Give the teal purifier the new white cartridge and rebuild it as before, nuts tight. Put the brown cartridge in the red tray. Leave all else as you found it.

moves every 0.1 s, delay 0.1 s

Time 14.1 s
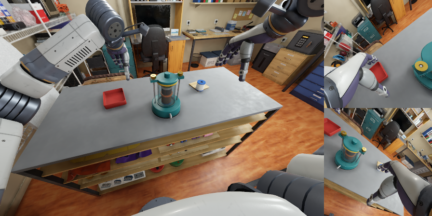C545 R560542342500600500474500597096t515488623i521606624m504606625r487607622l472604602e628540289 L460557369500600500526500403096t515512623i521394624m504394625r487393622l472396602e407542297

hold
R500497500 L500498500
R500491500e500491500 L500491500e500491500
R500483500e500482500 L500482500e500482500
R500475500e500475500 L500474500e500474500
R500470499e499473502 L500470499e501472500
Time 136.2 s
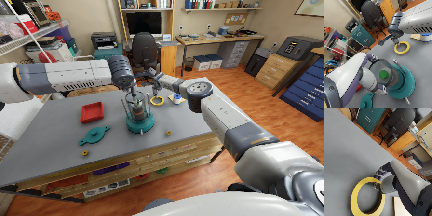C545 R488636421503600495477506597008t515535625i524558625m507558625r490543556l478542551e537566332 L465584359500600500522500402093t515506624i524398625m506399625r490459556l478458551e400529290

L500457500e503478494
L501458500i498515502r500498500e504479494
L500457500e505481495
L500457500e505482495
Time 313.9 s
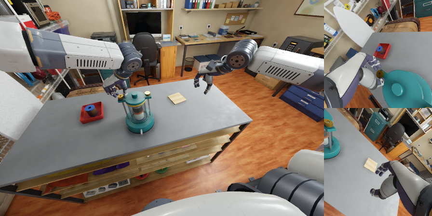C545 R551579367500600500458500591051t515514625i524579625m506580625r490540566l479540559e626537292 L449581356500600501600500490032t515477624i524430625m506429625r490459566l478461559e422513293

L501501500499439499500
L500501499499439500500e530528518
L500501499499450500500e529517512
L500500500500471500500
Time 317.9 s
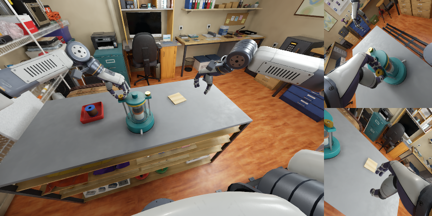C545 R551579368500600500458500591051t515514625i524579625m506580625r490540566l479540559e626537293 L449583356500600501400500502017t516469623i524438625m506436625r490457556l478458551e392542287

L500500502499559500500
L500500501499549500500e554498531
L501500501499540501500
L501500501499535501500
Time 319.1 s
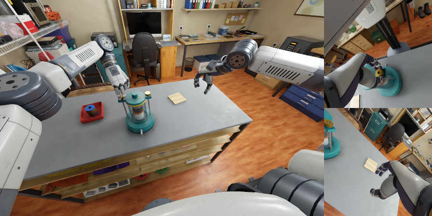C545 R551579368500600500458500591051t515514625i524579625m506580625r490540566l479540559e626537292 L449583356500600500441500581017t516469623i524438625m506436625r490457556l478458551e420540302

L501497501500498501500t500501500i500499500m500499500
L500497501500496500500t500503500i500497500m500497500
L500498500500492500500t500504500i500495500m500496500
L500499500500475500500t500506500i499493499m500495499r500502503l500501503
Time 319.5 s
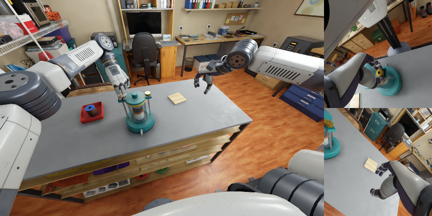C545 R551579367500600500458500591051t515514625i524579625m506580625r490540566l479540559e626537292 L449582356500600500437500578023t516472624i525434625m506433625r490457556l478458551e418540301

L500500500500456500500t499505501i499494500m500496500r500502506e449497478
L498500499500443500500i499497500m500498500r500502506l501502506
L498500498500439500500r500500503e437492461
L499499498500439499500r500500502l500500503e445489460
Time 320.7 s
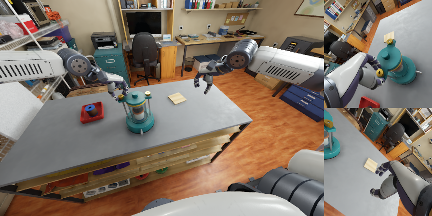C545 R551579368500600500458500591051t515514625i524579625m506580625r490540566l479540559e626537292 L449582356500600500455500410033t515477625i524429625m506429625r490460566l479460559e390511272

L500499499500457500500e538458500
L501500500500454500500e526483508
L500500501500449500500e516504518
L500500502501444500500e518513526
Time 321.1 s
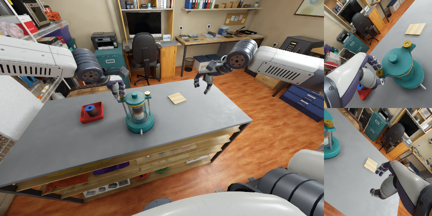C545 R551579368500600500458500591051t515514625i524579625m506580625r490540566l479540559e625537293 L449582356500600500513500401033t515477625i524429625m506429625r490460566l479460559e401502274

L500500501500441500500
L502500500500440500500e540506530
L503500500500439500500e535520534
L502500500500439500500e527536537
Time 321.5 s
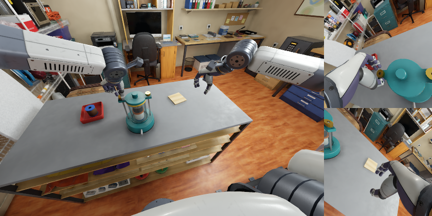C545 R551579368500600500458500591051t515514625i524579625m506580625r490540566l479540559e625537292 L449582356500600501579501439033t515477625i524429625m506429625r490460566l479460559e412506285

L500502500499439500500
L499502500498439499500e539524527
L501501500499439499500
L502500499499439500500
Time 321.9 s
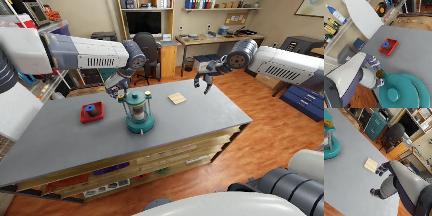C545 R551579367500600500458500591051t515514625i524579625m506580625r490540566l479540559e626537292 L449582356500600501599500514033t515477625i524429625m506429625r490460566l479460559e425516296

L501501499499439500500e533526518
L499501500499453500500e528515511
L499500501500475500500
hold
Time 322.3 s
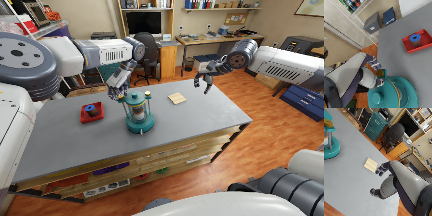C545 R551579367500600500458500591051t515514625i524579625m506580625r490540566l479540559e626537292 L449582356500600500572500569033t515477625i524429625m506429625r490460566l479460559e436523300

L500500499
hold
L499501500500500500500t500494500i500505500m500505500
hold
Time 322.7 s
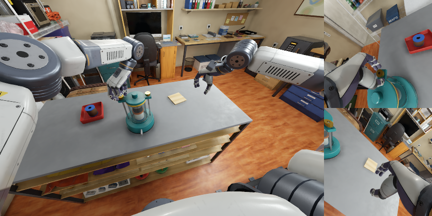C545 R551579368500600500458500591051t515514625i524579625m506580625r490540566l479540559e626537292 L449582356500600500572500569031t515476625i524430625m506430625r490460566l479460559e435523301

L500501500i500505500
L500501500500501500500t500495500i500505500m500505500
L500502500500502500500t500500499i500505500
L500501500500503500500i500505500m500500501
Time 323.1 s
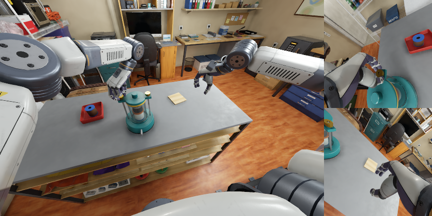C545 R551579368500600500458500591051t515514625i524579625m506580625r490540566l479540559e626537292 L449583356500600500573500569021t515472625i524436626m506435625r490460566l479460559e435523301

L500501500500503500500t500493498i500503499m500503499e496501499
L500501500500505500500t501481495i499506498m500507497r500500498l500500498e494502500
L500501500500511500500t502477494i498508497m500510496r500500497e491501499
L500500500500529500500t501479494l501500497
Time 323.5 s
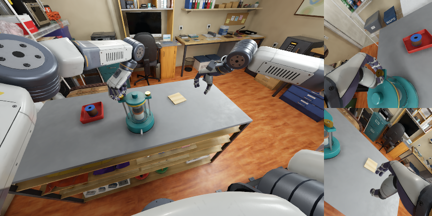C545 R551579367500600500458500591051t515514625i524579625m506580625r490540566l479540559e626537292 L449583356500600500578500563018t516470624i524437625m506436625r490460564l478460558e433523300

L500500499500547500500t501478492i498510496m499511495r500500497
L500500499500558500500t501476491i499512496m499512495r500500497l501499498
L499501499500560500500t500479492i499511496m499511495l500500498
L499500499500560500500t500476491i499512496m500512495r500500497l500500498
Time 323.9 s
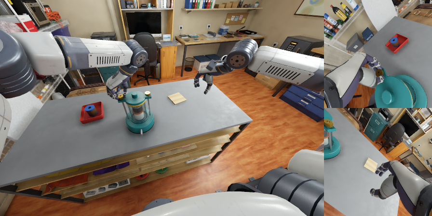C545 R551579368499600500458500591051t515514625i524579625m506580625r490540566l479540559e625537292 L449583356500600500600500500017t517469624i524437625m506436625r490460561l479460555e423516295

L499500499500560500500t500473490i498513496m500513495l500500498
L499500499500560500500r500499497l500499498
L499500499500560499500l500499498e450500473
L498501500500560499500t500474490m499513494l500499498
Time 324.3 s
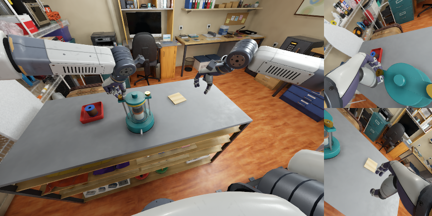C545 R551579368499600500458500591051t515514625i524579625m506580625r490540566l479540559e626537292 L449583356500600500570500429017t517469624i524437625m506436625r490459558l479459553e405513286

L498501500500560499500m499514494r499499498
L498501500500558500500e455518473
L498501500500555500500
L499501500500552499500i497513495r500498499l500499499
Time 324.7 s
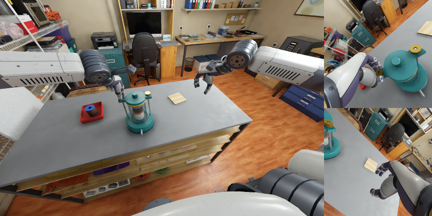C545 R551579368499600500458500591051t515514625i524579625m506580625r490540566l479540559e626537292 L449583356499600499502499400017t517469624i524437625m506436625r490459556l478459551e389519276

L498501500500548499500
L498501500500545499500e484525494
L498501501500544499500e491523500
L498500501500544499500
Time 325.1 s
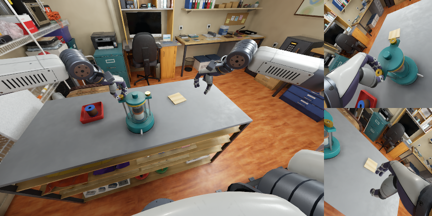C545 R551579367500600500458500591051t515514625i524579625m506580625r490540566l479540559e626537292 L449583356499600500444499417017t516469624i523437625m506436625r490457556l478458551e382528274

L498501501500545499500
L498501501500549499500e509530519
L499501502499553499500t499475490
L499501502499557500500
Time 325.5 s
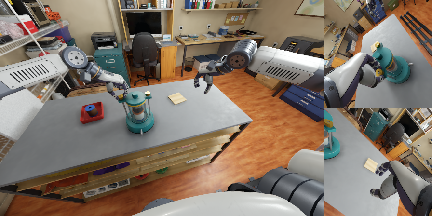C545 R551579368500600500458500591051t515514625i524579625m506580625r490540566l479540559e626537292 L449583356499600501406500467017t517468624i523437625m506436625r490457556l478458551e385539280

L499501502499559500500e543514539
L499501502499561500500
L500500501499558500500
L500501501499550500500
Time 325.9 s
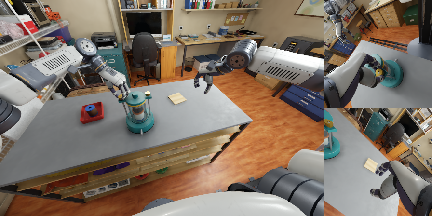C545 R551579368500600500458500591051t515514625i524579625m506580625r490540566l479540559e626537292 L448583356500600501409499542017t516468624i523437625m506436625r490457556l478458551e402543294

L500501501499542500500t498475490e549495522
L500501501499536500500e545490517
L500500501499525500500
hold
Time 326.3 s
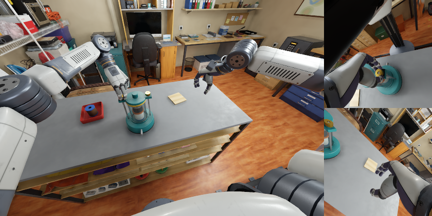C545 R551579368500600500458500591051t515514625i524579625m506580625r490540566l479540559e625537292 L448583356500600500439500579017t516468624i523437625m506436625r490457556l478458551e418541301

hold
hold
L501499500t499485495i499508497m500509496
L501498500500498501500t500497500i500501500m500502500
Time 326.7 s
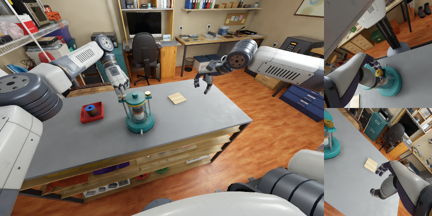C545 R551579368500600500458500591051t515514625i524579625m506580625r490540566l479540559e626537292 L449583356500600500441500581017t515469624i523437625m506436625r490457556l478458551e419541302

L501498500500496500500t500502500i500498500m500498500
L500498500500490500500t500503500i500496500m500496500e490496497
L500499500500473500500t500506500i500494500m500494500r500501501l500501501
L500499500500454500500t499507500i500493500m500495500r500501502l501503503e448497477
